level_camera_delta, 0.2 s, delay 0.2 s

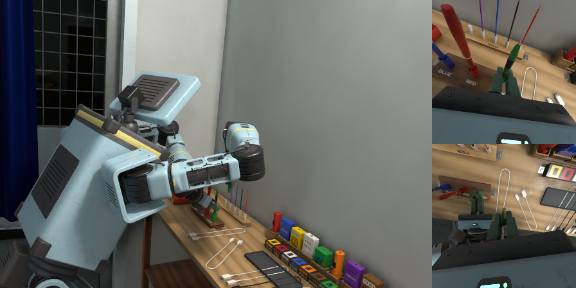R 97 453 1440, 0 100 0, 76 0 -65, 12. L 51 600 1524, 65 56 51, 61 1 -79, 9. Base. Camera 678, 2 21 98, 100 -9 0

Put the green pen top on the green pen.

R460505572501487500488 L500502501500500500491 B500500500
